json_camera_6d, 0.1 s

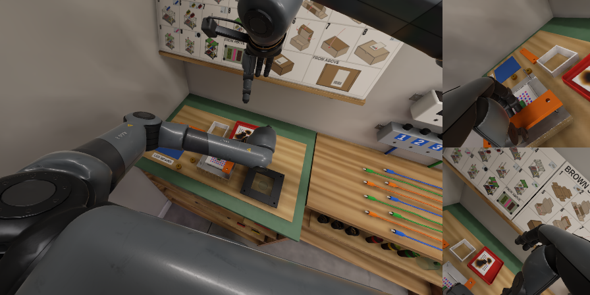R 77 -169 424, 0 56 83, 27 -80 54, 96, tips 17 -13 122, 29 106 123, 6 107 125, -18 107 121. L 49 36 699, 2 55 83, 91 34 -25, 26, tips 17 -25 124, 25 -67 124, 6 -67 125, -14 -43 57. Base. Head 16 56. Camera 710, 0 -56 -83
{"right": {"position": [0.077, -0.169, 0.424], "rotation": [-0.962, -0.228, 0.154, 0.275, -0.797, 0.538], "gripper": 0.096, "thumb": [0.017, -0.013, 0.122], "index": [0.029, 0.106, 0.123], "middle": [0.006, 0.107, 0.125], "ring": [-0.018, 0.107, 0.121]}, "left": {"position": [0.049, 0.036, 0.699], "rotation": [0.423, -0.759, 0.495, 0.906, 0.344, -0.247], "gripper": 0.026, "thumb": [0.017, -0.025, 0.124], "index": [0.025, -0.067, 0.124], "middle": [0.006, -0.067, 0.125], "ring": [-0.014, -0.043, 0.057]}, "base": [0.000, 0.000, 0.000], "head": [0.279, 0.977]}

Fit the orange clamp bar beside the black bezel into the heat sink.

{"right": {"position": [0.078, -0.169, 0.424], "rotation": [-0.961, -0.228, 0.154, 0.275, -0.797, 0.538], "gripper": 0.096, "thumb": [0.017, -0.013, 0.122], "index": [0.029, 0.106, 0.124], "middle": [0.006, 0.107, 0.125], "ring": [-0.018, 0.107, 0.121]}, "left": {"position": [0.050, 0.038, 0.704], "rotation": [0.424, -0.759, 0.495, 0.906, 0.344, -0.247], "gripper": 0.011, "thumb": [0.019, -0.051, 0.115], "index": [0.024, -0.054, 0.121], "middle": [0.006, -0.054, 0.120], "ring": [-0.014, -0.043, 0.057]}, "base": [0.000, 0.000, 0.000], "head": [0.280, 0.977]}
